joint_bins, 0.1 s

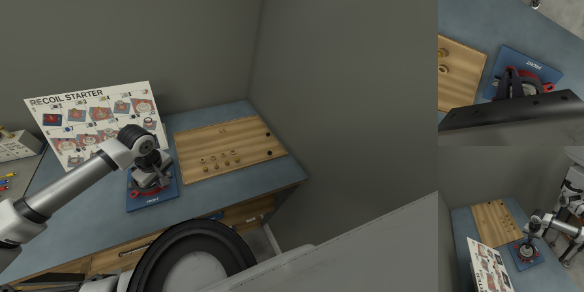R joints -85 95 86 139 85 88 88, 549 83 72, 2 0 -100, -61 79 -1, 7. Torso joints 645. Base. Camera 242 -24 573, 61 -21 -76, -32 -95 0

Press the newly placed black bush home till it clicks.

128 128 127 128 127 128 128 19 128 128 128 128
